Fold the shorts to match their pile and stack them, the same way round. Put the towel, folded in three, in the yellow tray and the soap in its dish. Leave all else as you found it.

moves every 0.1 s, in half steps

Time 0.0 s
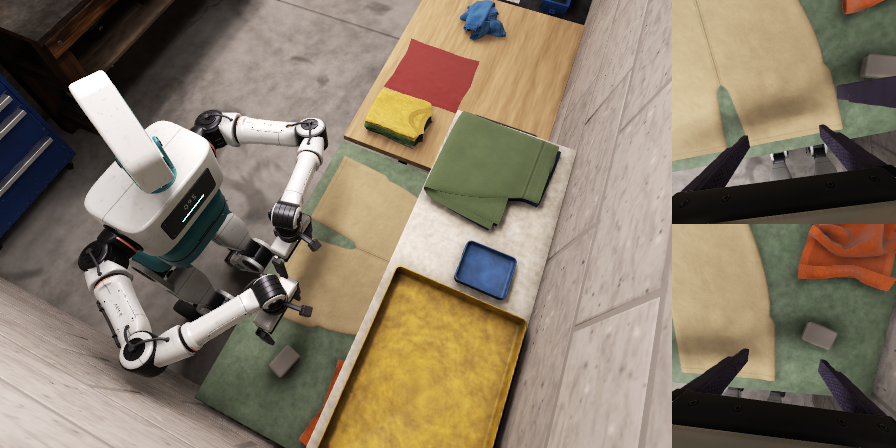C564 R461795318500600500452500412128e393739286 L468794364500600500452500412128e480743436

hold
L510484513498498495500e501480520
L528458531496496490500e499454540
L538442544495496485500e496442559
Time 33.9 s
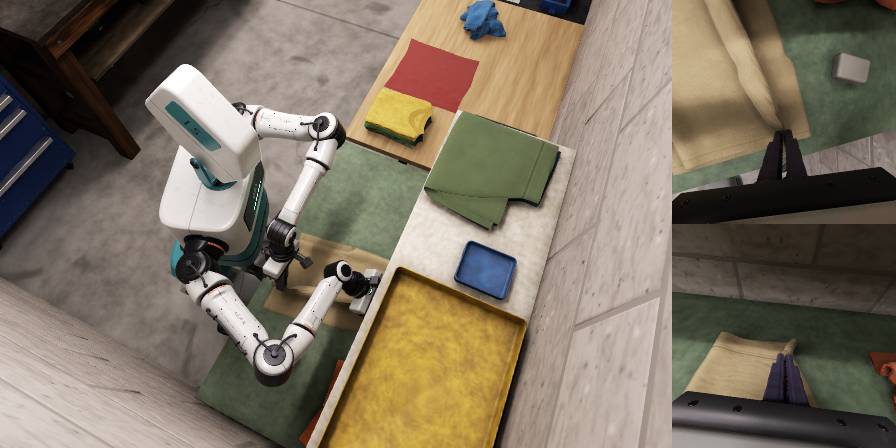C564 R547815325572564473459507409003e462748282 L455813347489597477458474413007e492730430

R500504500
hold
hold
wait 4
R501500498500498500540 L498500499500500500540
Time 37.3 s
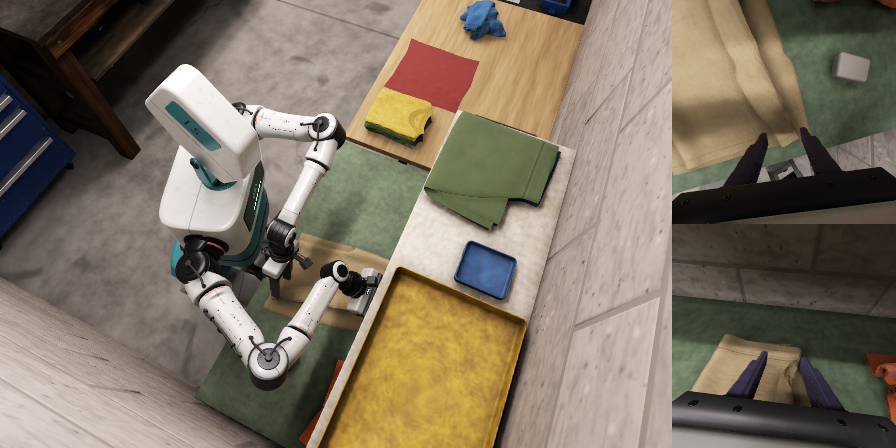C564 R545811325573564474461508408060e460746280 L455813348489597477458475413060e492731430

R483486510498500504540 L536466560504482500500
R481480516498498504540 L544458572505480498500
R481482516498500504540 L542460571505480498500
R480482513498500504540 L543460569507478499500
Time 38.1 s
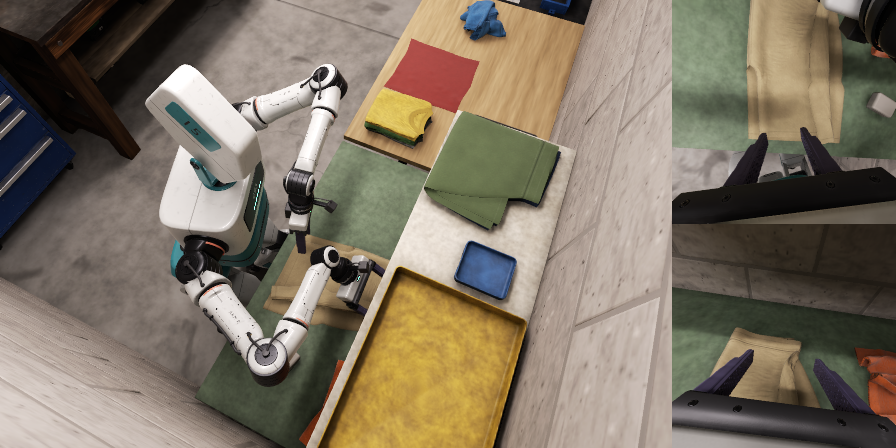C564 R537803332569568473461503408110e461741282 L474795379497598482488482402060e493719462

R487490542500494515500 L537486573506474500500
R488490545500494517500 L536490575506472500500
R486492546500494517500 L536490575506470502500
R486492546500494517500 L536490575507472503500e479494567
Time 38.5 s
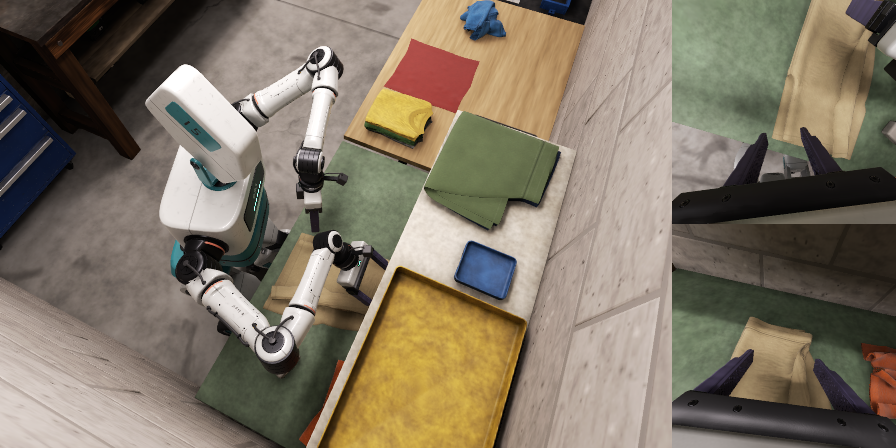C564 R534801342561576476466498406110e465737288 L482793396500599485510485402060e490719478

R486490546500492517500 L537490573507472503500
R488490547501492518500 L535490573506472500500
R488492547501494518500 L536492575506472500500
R486490546500494517500 L536490575506472502500
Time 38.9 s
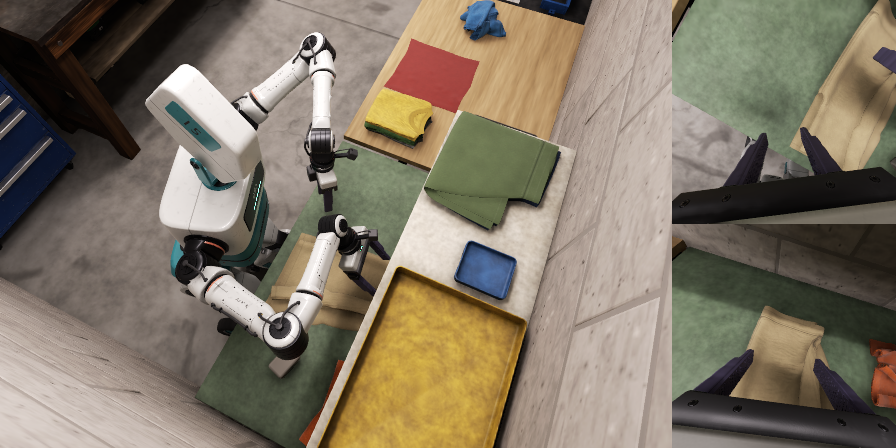C564 R531799352551583479471494405110e470734295 L490791412501599490531490406060e485719492

R486490546500492517500 L536490575506470502500e469506554
R486490544500492517500 L537490573506470500500e469504550
R486490544501494518500 L537490573506472500500e470508546
R486490546501494518500 L536490575506472502500e472512543
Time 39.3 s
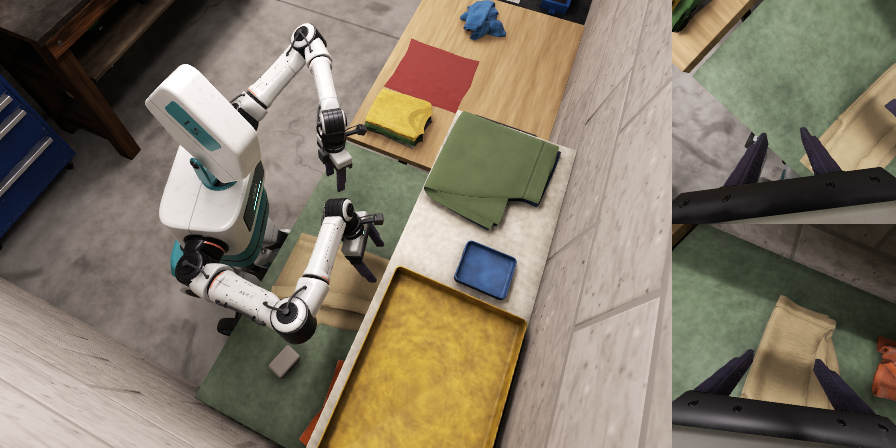C564 R527797362541590482477491403110e474732303 L498788428501600493552494415060e478721504

R486490546500494517500 L536490575506472502500e472512538
R486490544500494517500 L536490575506472500500
R486490546500492517500 L535490574508472501500
R486490546500492517500 L535490574507470503500
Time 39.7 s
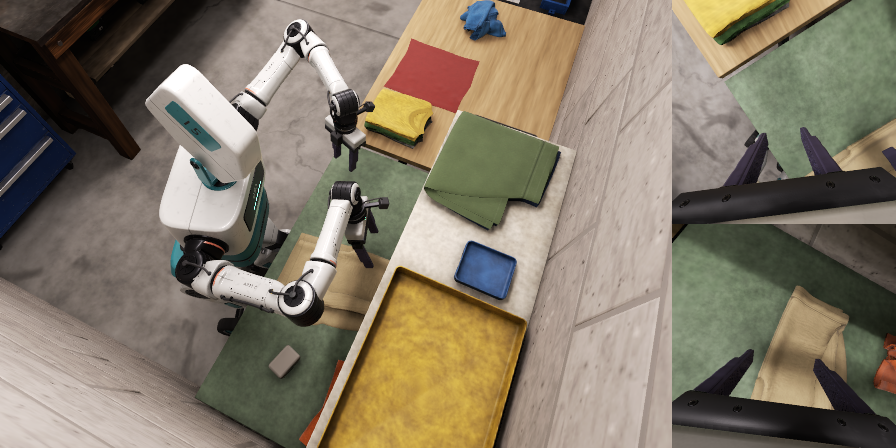C564 R524794372529594483484487402110e478730312 L505786445500600498569498428060e472725513

R487490542500494515500 L532492569506472502500
R492494525500496511500 L521496543
R497498507 L507498514503496499500
hold
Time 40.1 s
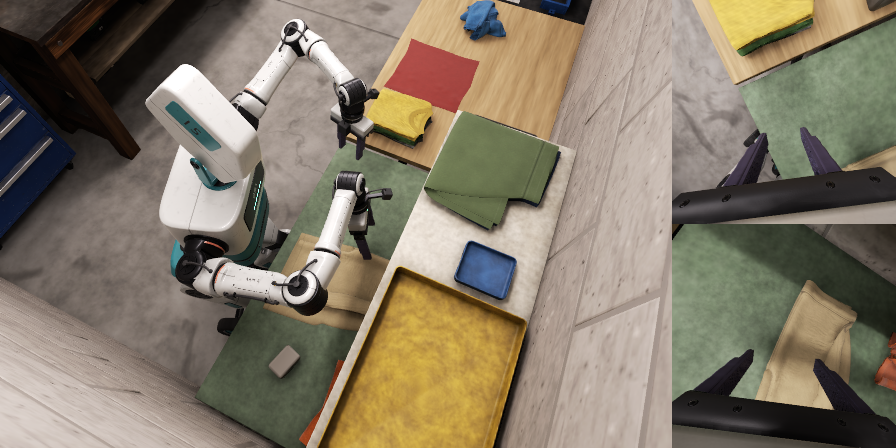C564 R523793377523596484487486402110e480730318 L509785453500600500576500435060e469727516

hold
hold
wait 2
R503500499
hold
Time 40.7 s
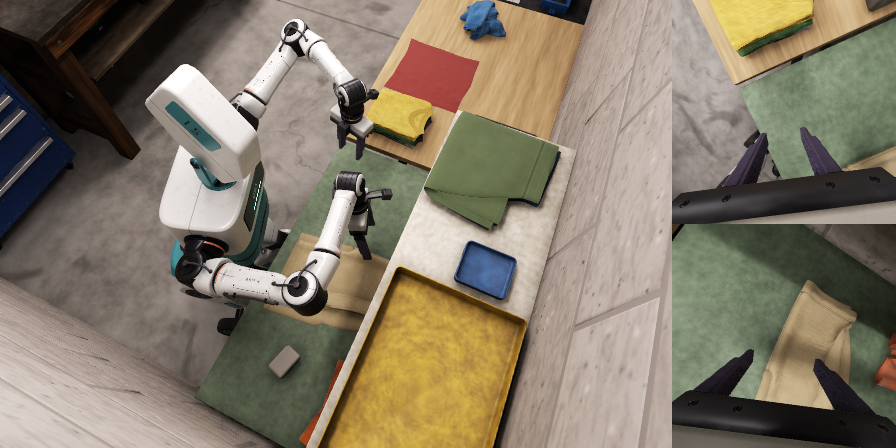C564 R523793377524596484487487402110e480730317 L509785453500600500576500435060e469727516

hold
hold
B500500502
B499500508
B498500516
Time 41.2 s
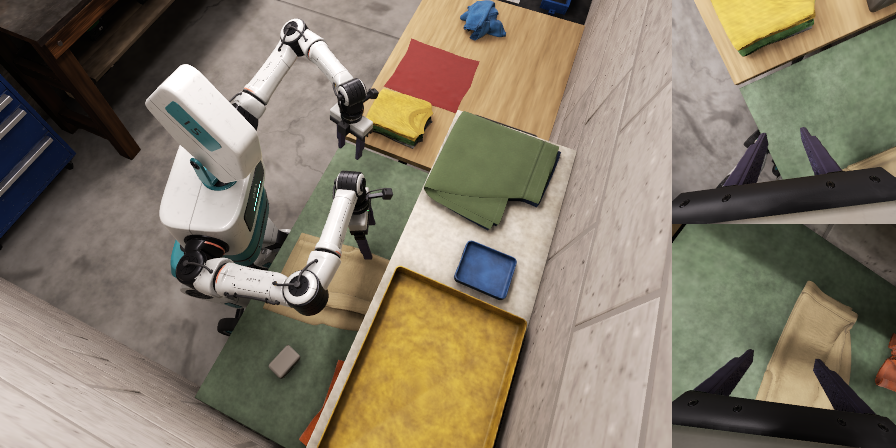C564 R523793378524596484488487402110e481730318 L508785454500600500577500436060e468727516

B498500524
R499500502 B497500532
L499500502 B496500540
R499500502 B495500548
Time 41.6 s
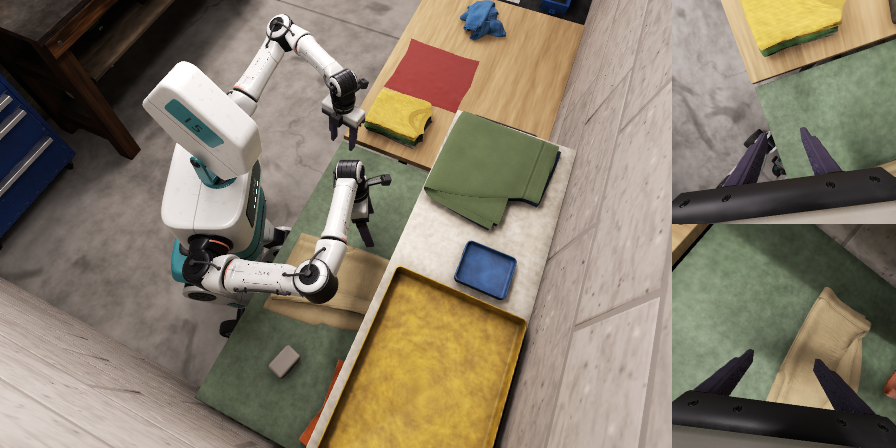C564 R523793389525596486498487401110e487730326 L502785464500600500582500443060e455727522

B495500555
B494499560
B494499565
B493500570
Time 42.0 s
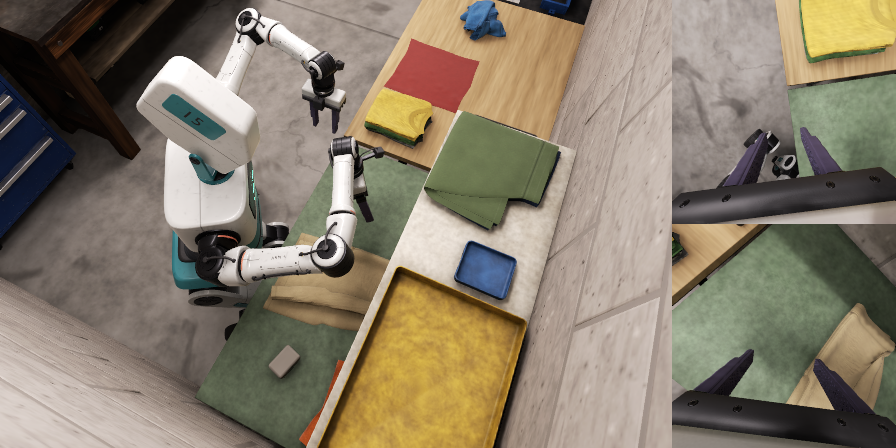C564 R521793411527596491516486402110e497730342 L486785480500600500591500459060e430727529

R499500502 B493500575
L497500501500498500500 B493499578
B493499579
L500500500 B492499580
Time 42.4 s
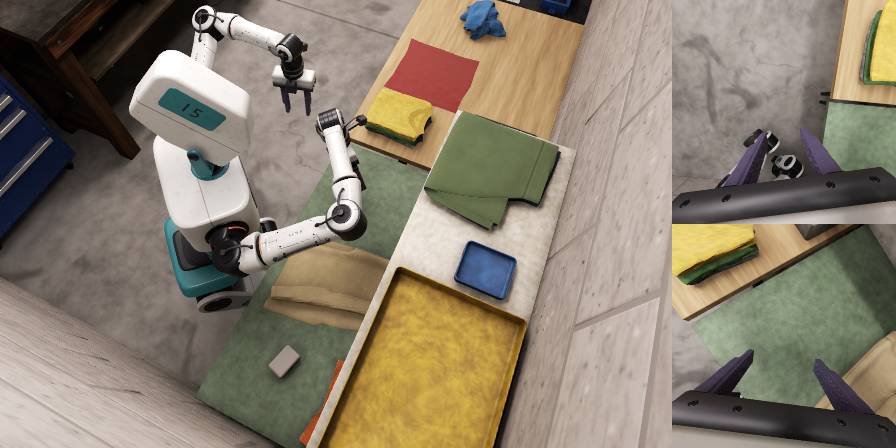C564 R512793438529596498538486409110e505730366 L462785497500600500598500483060e395727532

B492500581
B492500581
B493499580
B493499578
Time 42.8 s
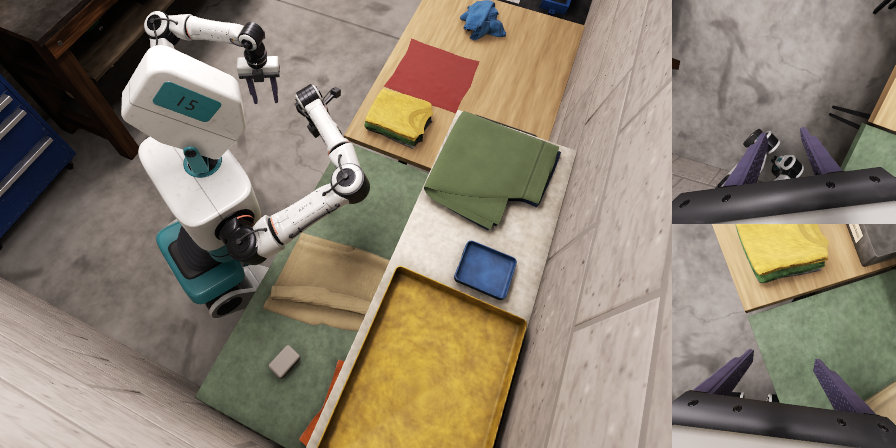C564 R496793464528596505560486421110e507730392 L433785508500600500600500507060e360727525

B493500574
B493500570
B494499566
B494499561
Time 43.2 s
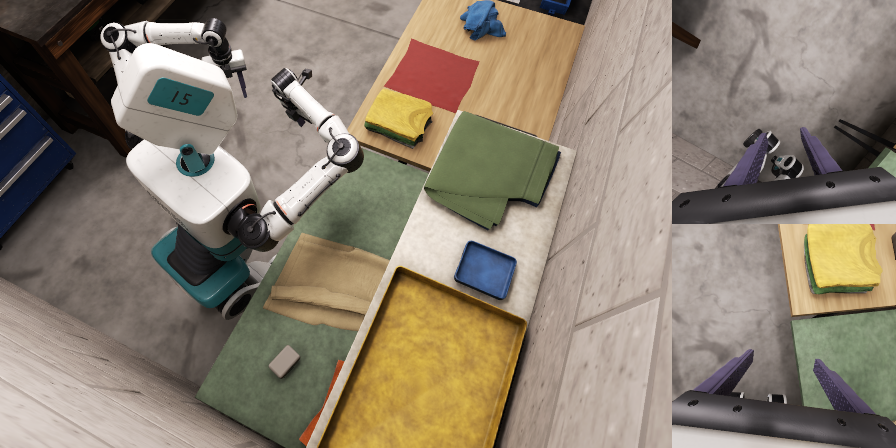C564 R477793482527596511575486436110e503730414 L405785512500600500596500529060e331727513

B495500554
B495500547
R502500501 L502500501 B496500541
B497500533
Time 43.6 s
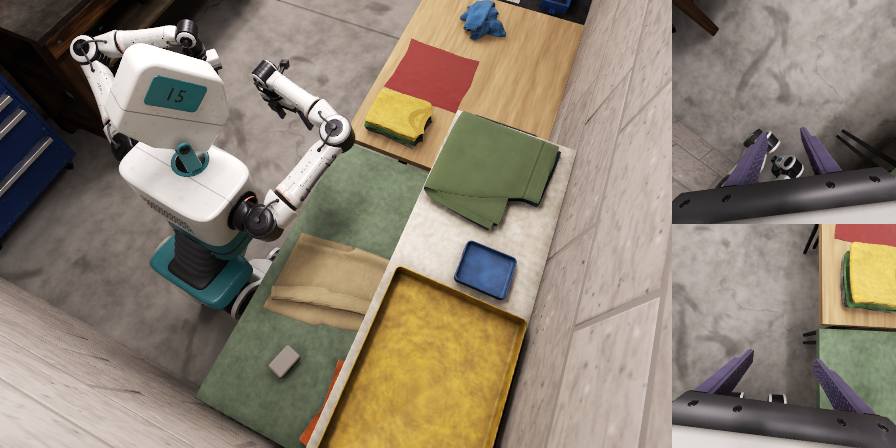C564 R462793492525596515584486448110e498730429 L387785511500600500590500543060e313727500

B498500525
B498500517
R503500499 L503500499500502500500 B499500509
B504500502
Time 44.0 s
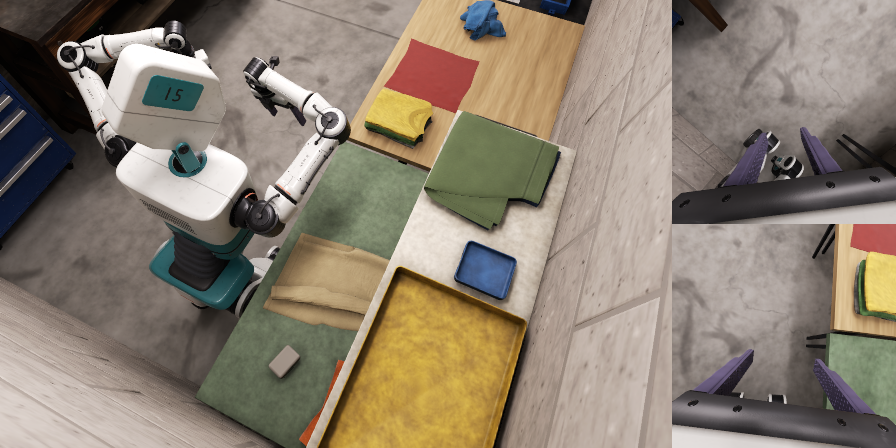C564 R456793495524596516587486453110e496730434 L380785509500600500588500548060e307727495

B515500499
B529500499
R501502503 B542500500
B551500500
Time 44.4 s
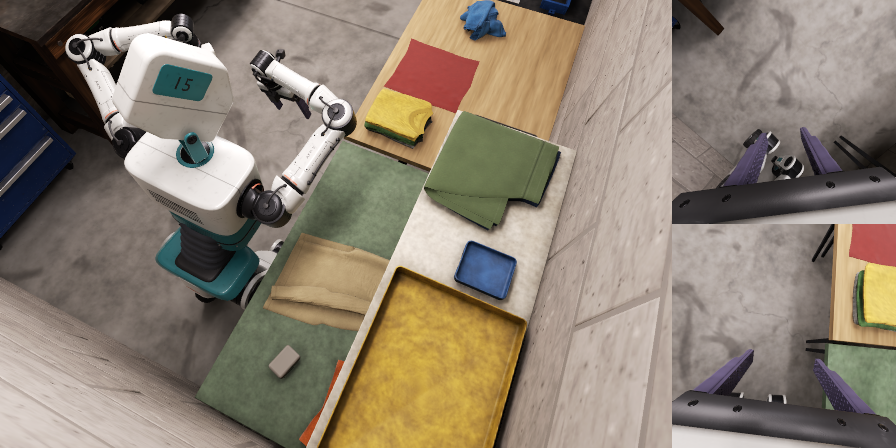C564 R462793505524596517587487452110e502730444 L386785519500600501588499547060e312727505

B557500500
B560500500
B558500501
B553500501
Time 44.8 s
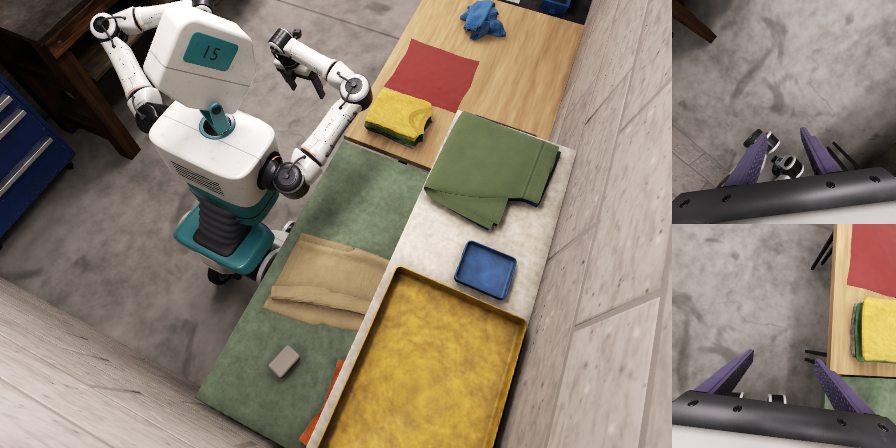C564 R474793528524596516587487453110e513730467 L398785542500600500588500547060e324727528

B544500500
B532500500
B518500500
B505500499
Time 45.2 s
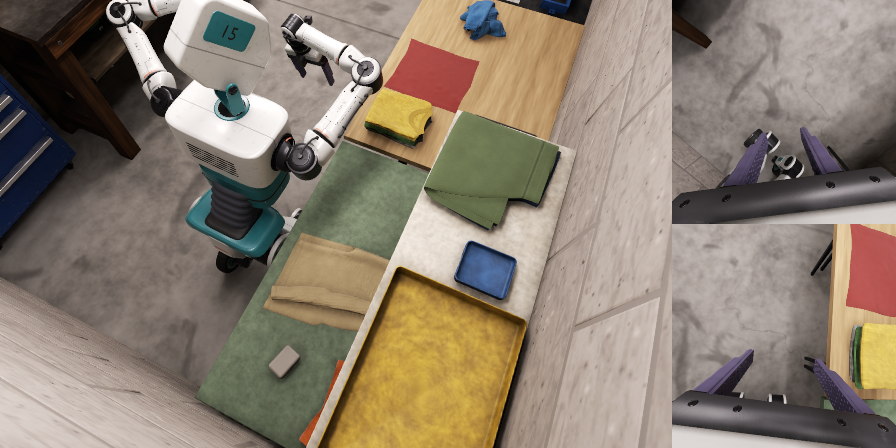C564 R481793541524596516587487453110e521730480 L405785556500600500588500547060e331727541

B499500494
B499500487
B502500480
R502502501 B503500473
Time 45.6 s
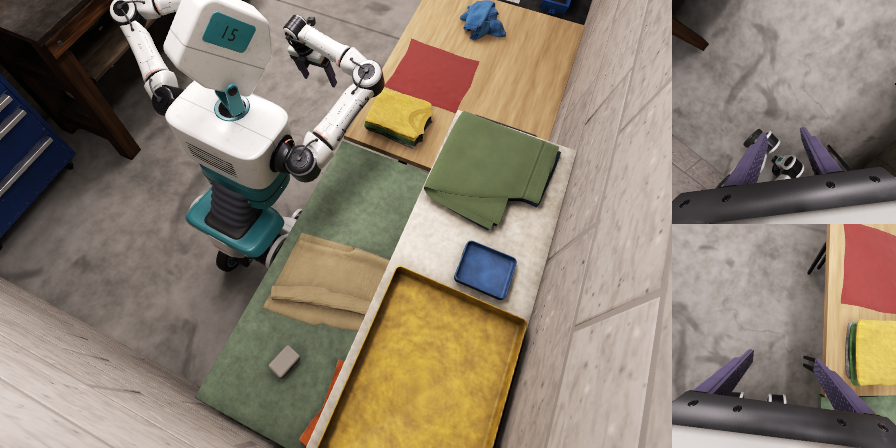C564 R484793539524596515585486450110e522730476 L409785556500600500590500544060e335727544

L502500501 B503500465
R501500498 B503500458
B504500452
B505500447
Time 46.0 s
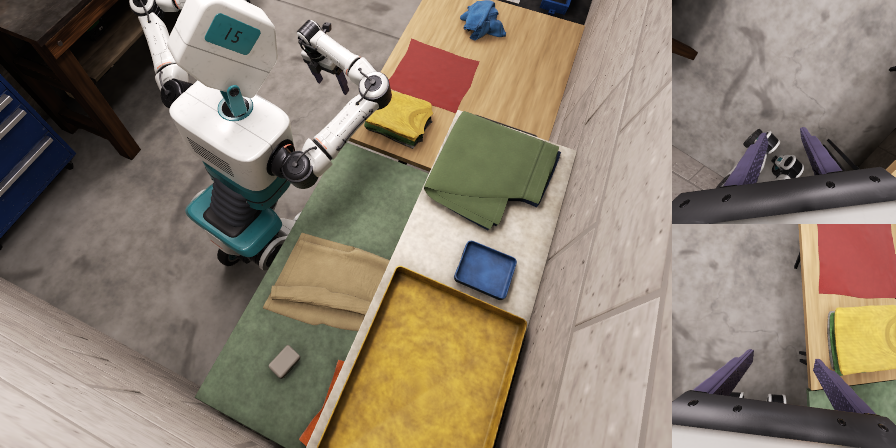C564 R497793530526596512578487439110e526730464 L424785557500600500595500533060e349727555

R502500501 B505500441
B505500436
R501500498 L503500499 B505499432
B505499428
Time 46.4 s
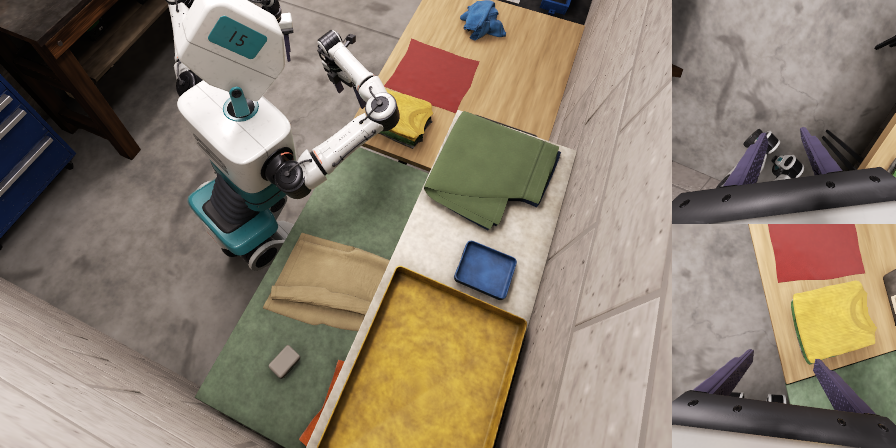C564 R514793515528596507565487425110e530730443 L448785555500600500599500514060e374727567

R501500498500502500500 B505500424
B506500421
R500500500500500500500 B506500419
B506499418
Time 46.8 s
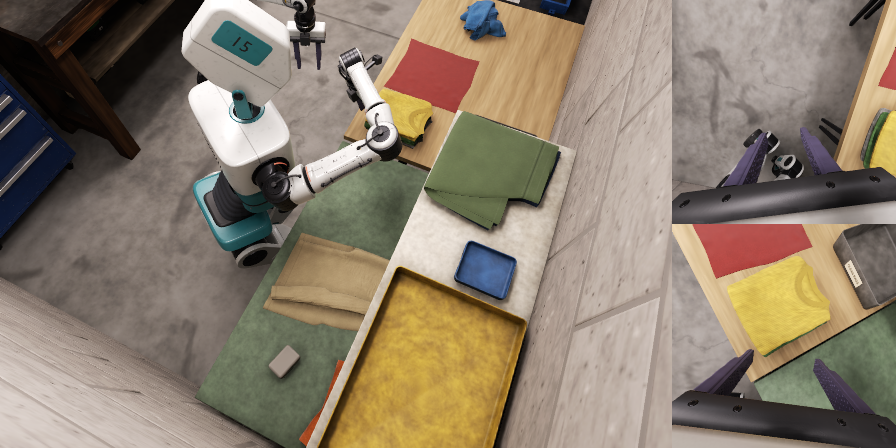C564 R531793491529596500545487412110e529730418 L476785546500600500599500490060e408727575

B506499418
B506500418
B506500418
B506499419
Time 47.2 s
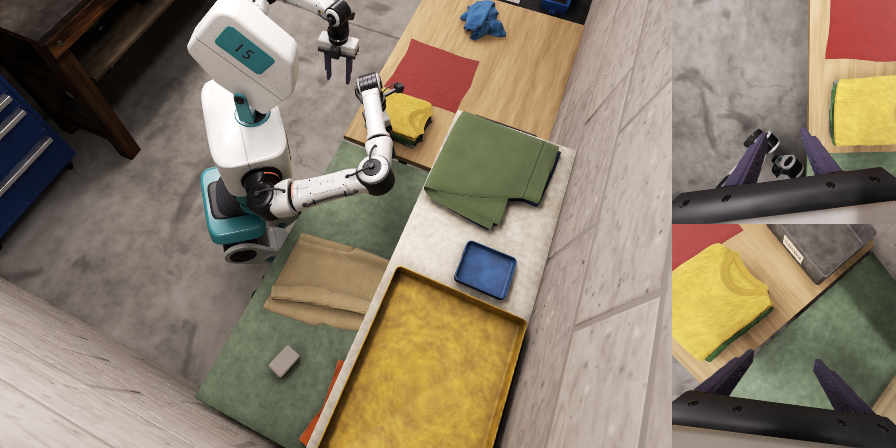C564 R541793462528596493521487403110e522730392 L503785529500600500594500465060e444727575

B506499422
B506500425
B505500428
B505500431
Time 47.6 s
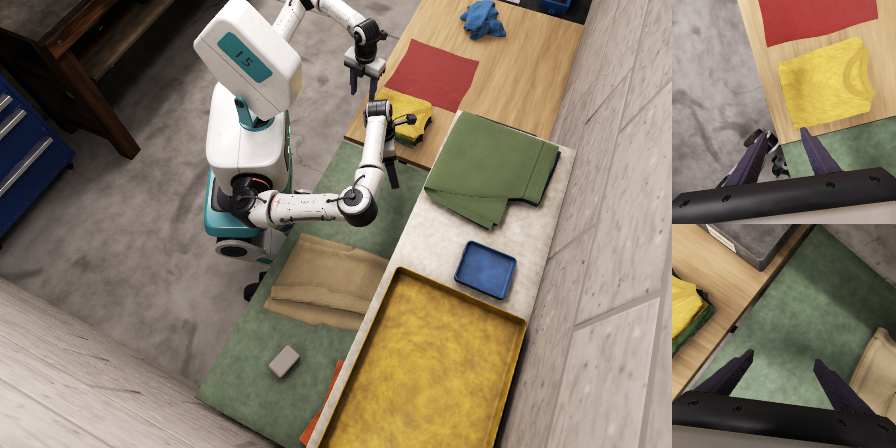C564 R545793434525596487498487401110e509730370 L523785508500600500583500444060e476727567

B505500436
B504500441
L499500502 B504499447
R499498502 B504500453
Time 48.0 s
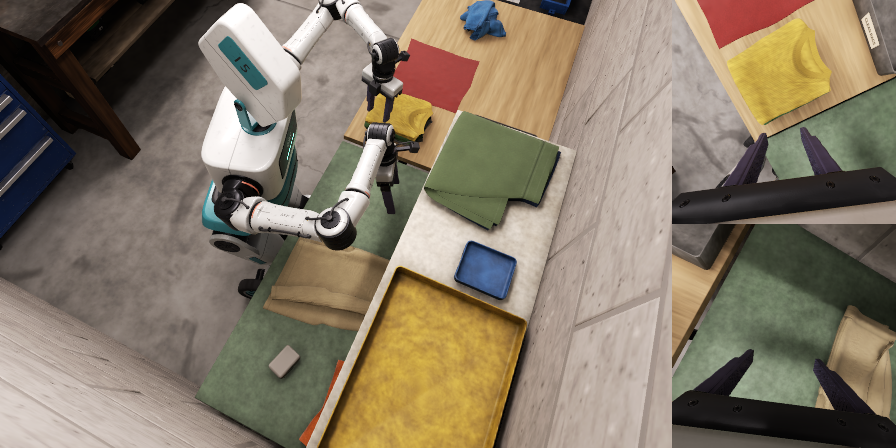C564 R543793412523596482480487403110e496730356 L534785489500600500571500430060e499727555

B503500459
R501500503 B502500466
B502500473
L499500502 B502500480
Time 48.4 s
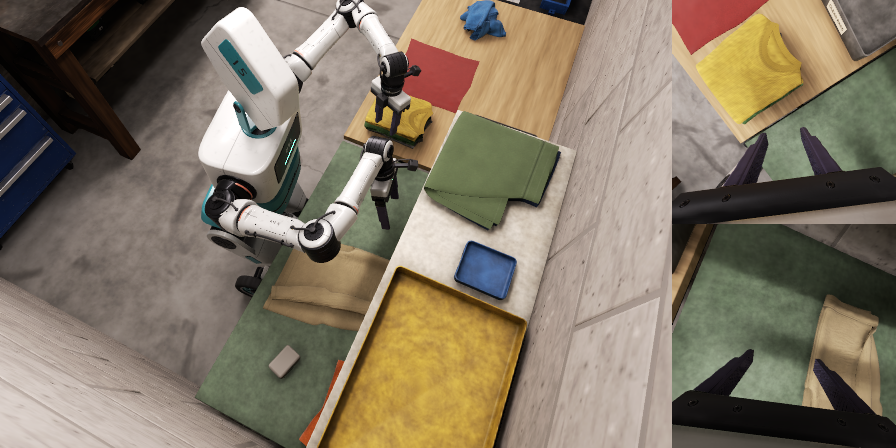C564 R540793400521596480470487406110e487730349 L540785477500600500563500423060e512727546

B501500487
R499500502
hold
hold
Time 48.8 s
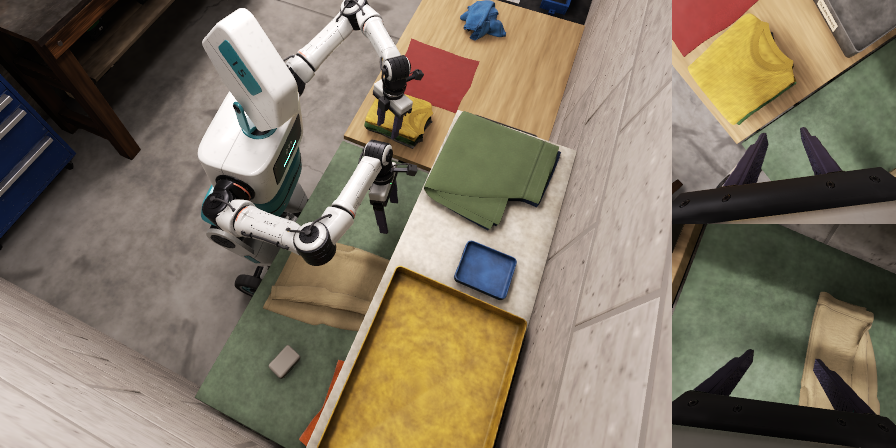C564 R539793397520596479467487406110e485730348 L540785475500600500561500421060e514727545

hold
L500500500
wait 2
R481510466499502502490
R462520435498502506500
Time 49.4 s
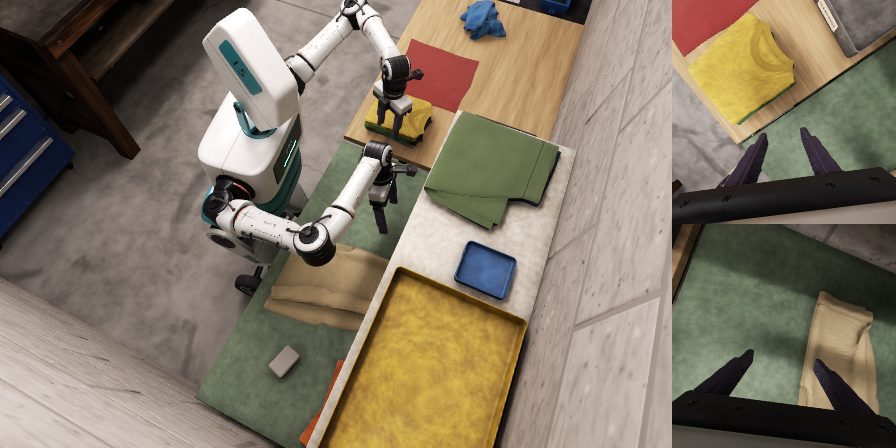C564 R537794395519596479467486407110e484730345 L541785475500600500561500421060e514727545

R454524421497502507500
R454524423497502507500
R454524423497504507500
R454524423497504507500
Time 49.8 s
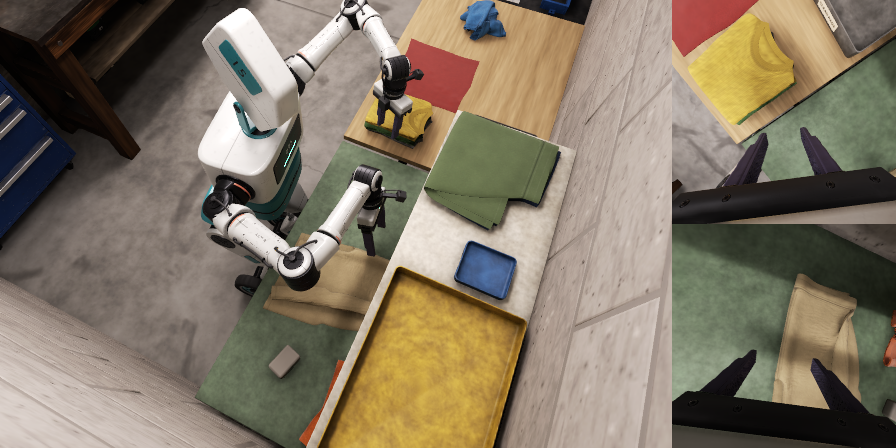C564 R527799378515596477466483408100e475734331 L540785475500600500561500421060e514727545

R455524424497504507500
R455522424497504507500
R455522424497502507500
R455524424497502507500e441512459
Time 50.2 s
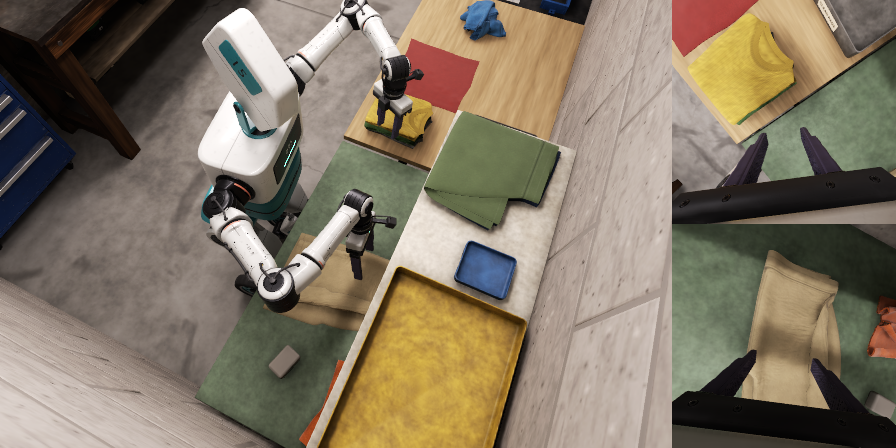C564 R517804361509596475465480409100e463738320 L540785475500600500561500421060e514727545

R455524424495504507500e442510463
R458522429495504507500
R467524448
R479526468
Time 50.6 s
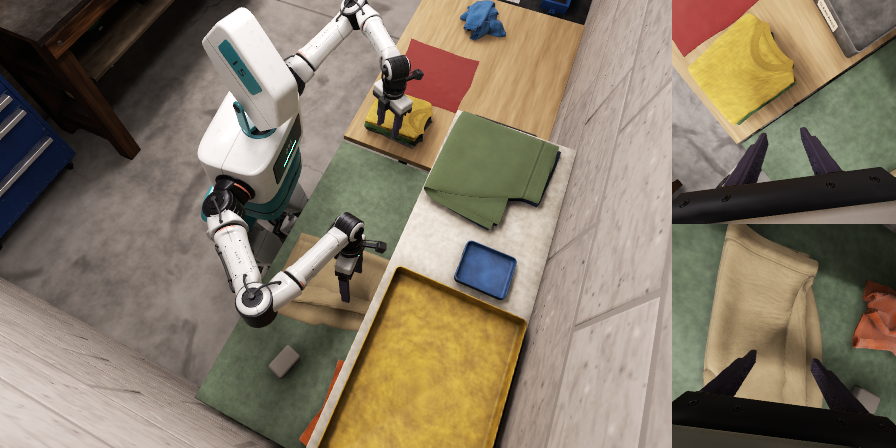C564 R509810346505596473464476410100e451741313 L540785475500600500561500421060e514727545

R486528477
R485528479
R485528479
R485526479
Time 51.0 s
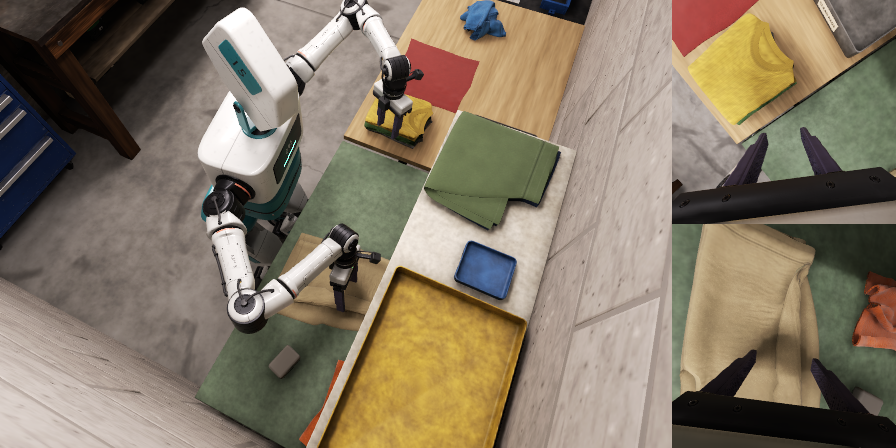C564 R505816341505596472464476410100e446744311 L540785475500600500561500421060e514727545

R488520482
R492512484
R493508484
R493508484
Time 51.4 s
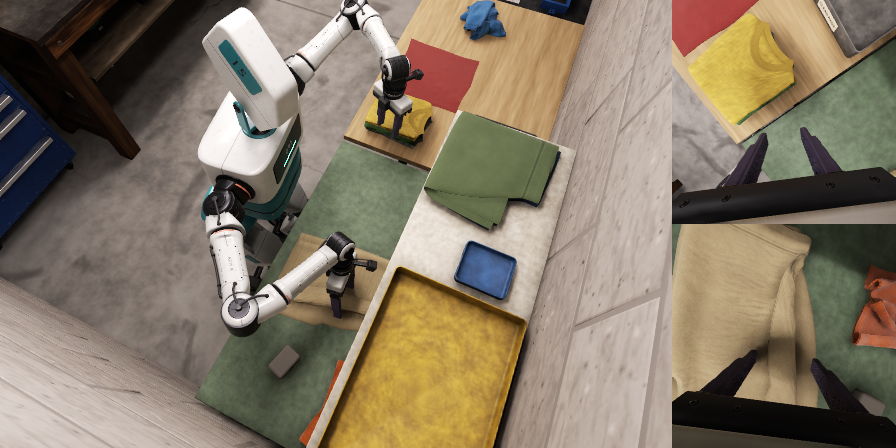C564 R503819337505596472464476410100e442746309 L540785475500600500561500421060e514727545

R493506486
R491502485
R491500485
R492500484
